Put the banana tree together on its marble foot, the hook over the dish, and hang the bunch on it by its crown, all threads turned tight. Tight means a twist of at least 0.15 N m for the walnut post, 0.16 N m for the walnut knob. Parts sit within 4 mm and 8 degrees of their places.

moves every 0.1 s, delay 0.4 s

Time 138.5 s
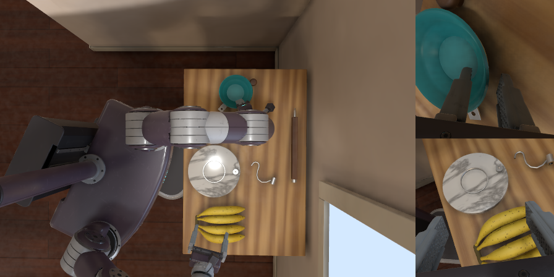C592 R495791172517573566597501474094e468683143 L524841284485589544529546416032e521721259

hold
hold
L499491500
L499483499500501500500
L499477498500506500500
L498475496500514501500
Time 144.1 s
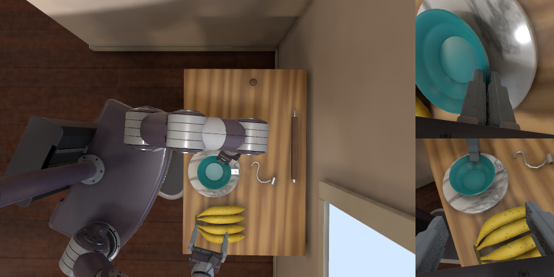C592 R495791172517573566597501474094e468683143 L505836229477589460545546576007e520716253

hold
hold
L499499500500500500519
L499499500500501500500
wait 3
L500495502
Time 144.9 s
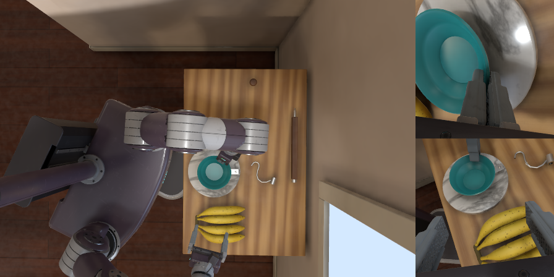C592 R495791172517573566597501474094e468683143 L505836229477589460545546576018e520716253

L502488505500500500516
L506481509499501499500
L512477511499503498500
L527482510498509493500
L544490508495516487500
L554495506494521484500
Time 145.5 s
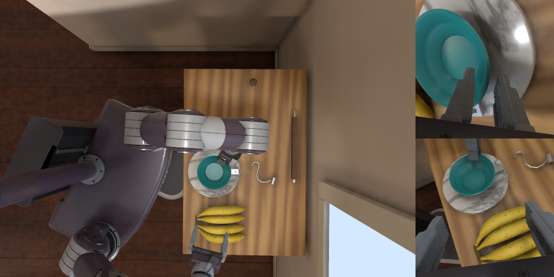C592 R495791172517573566597501474094e468683143 L505834230476589460546546576026e520713254

L556497505494522483500
L556497505494521482500
L556496505494521481500
L556496505494521481500
L557496505494521481500
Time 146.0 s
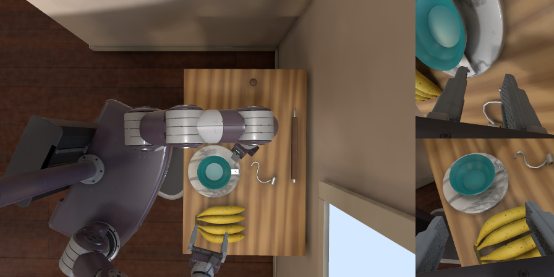C592 R495791172517573566597501474094e468683143 L524826235483589459569541560042e522706260

L555497504494521482500
L552499504494519483500
L542507501496513488500
L529516496498506493500
L518519494
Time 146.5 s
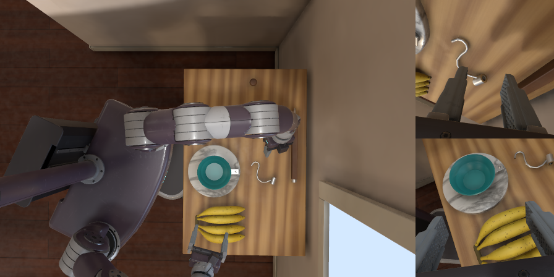C592 R495791172517573566597501474094e468683143 L556824237494588452596517520042e526713264

L511516494
L506509496
L501503498
hold
hold
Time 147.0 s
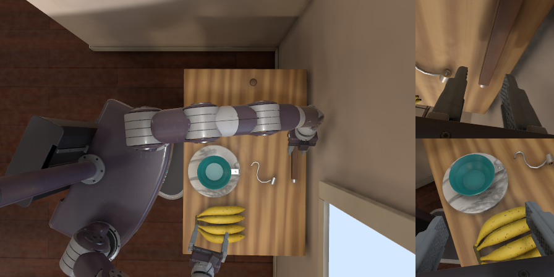C592 R495791172517574566597501474094e468683143 L577830237498585448600501498042e530730265

L499505493
L499513487499500499500
L498518484
L498520484499500499500
L499518486
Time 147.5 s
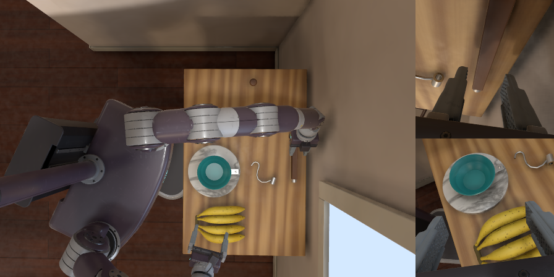C592 R495791172517573566597501474094e468683143 L578833236499585447600500499042e530734264

L499514490
L498507495
L498501498
hold
L499499500500500500460
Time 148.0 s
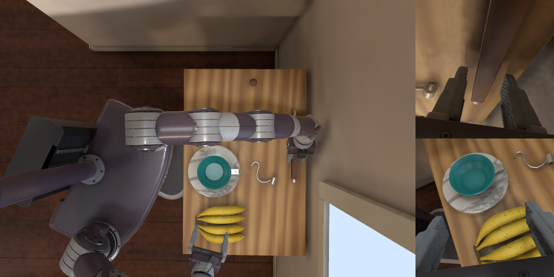C592 R495791172517573566597501474094e468683143 L578843228500584446600499498042e529745260

L499499500500500500460
L499499500500500500473
hold
hold
hold
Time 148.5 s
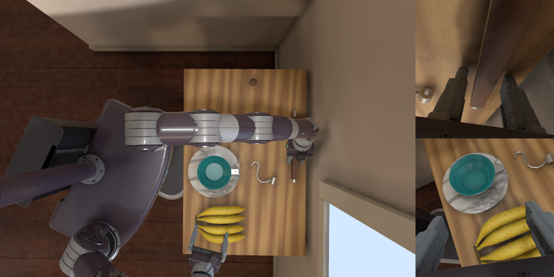C592 R495791172517573566597501474094e468683143 L578845227500584446600499499027e528748259

L495486500
L490474500
L483469499500498501500
L477469498499493503500
L477474497497482507500
L478481496495472510500
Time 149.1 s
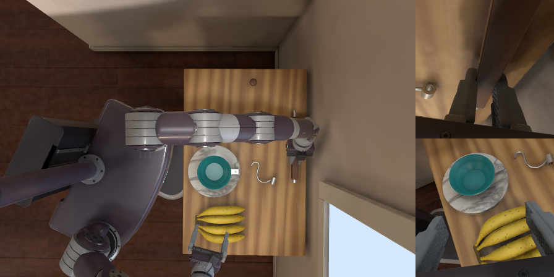C592 R495791172517573566597501474094e468683143 L577841227500584446600499499021e529745259

L479486495494465513500
L479488495492462515500
L478488494490461516500
L478488494488462517500
L479488495486463518500
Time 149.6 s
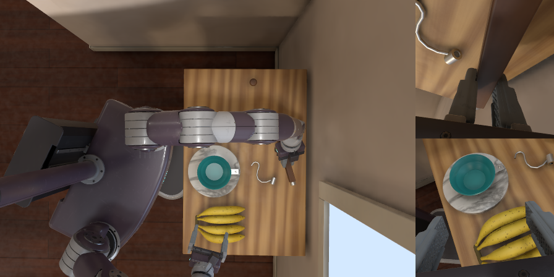C592 R495791172517573566597501474094e468683143 L566829226510582443594511533021e528722260

L479488495484463518500e491492499
L479488494482464519500e490496499
L479488494481465520500
L479488494480467521500
L479488494478468522500
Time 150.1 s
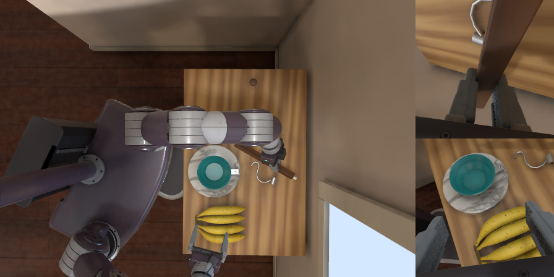C592 R495791172517573566597501474094e468683143 L555822223528575441538548579021e522712259

L479489494477469523500
L478489494477469524500
L478488494476470525500
L478488494475472525500
L479489494475473525500
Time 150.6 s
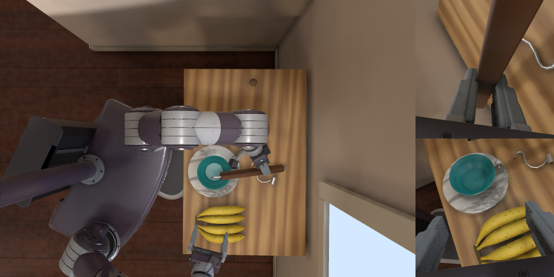C592 R495791172517573566597501474094e468683143 L544816220540566437462575555021e519709258

L479489495475473527500
L478489495475474528500
L479490494475476527500
L483497495479481522500
L487506496485486516500
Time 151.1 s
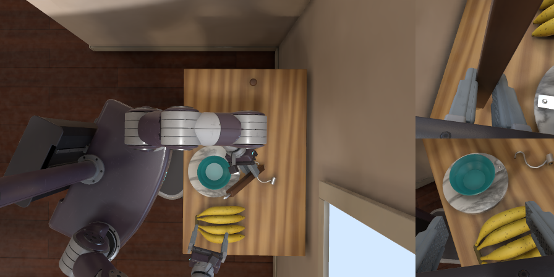C592 R495791172517573566597501474094e468683143 L532811218546558433415551487021e518709257

L493513498492493509500
L497515500498498502500
L499509501
hold
L498499500
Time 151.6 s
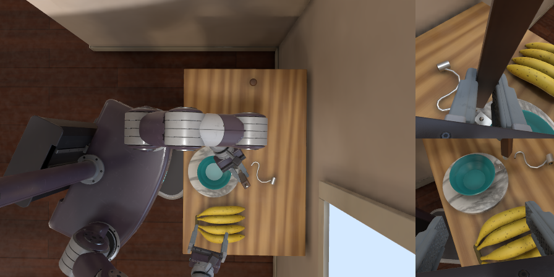C592 R495791172517573566597501474094e468683143 L524810215547553430417500444021e520714257

hold
hold
L497500500
L495501501
L495502501
